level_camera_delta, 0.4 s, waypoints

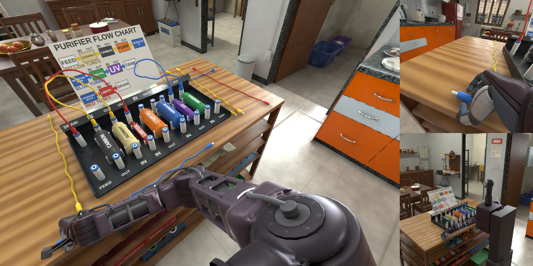R -401 614 149, -41 84 -35, -64 2 77, 16, tips 14 20 91, 14 59 91, 5 36 63, -8 34 56, -18 32 50. Base. Head -41 46. Camera 616, 0 72 70, 100 0 0

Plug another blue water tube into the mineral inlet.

R499505499500500500499t501502500i500497500m500500499r500500500l500500500 B499501499
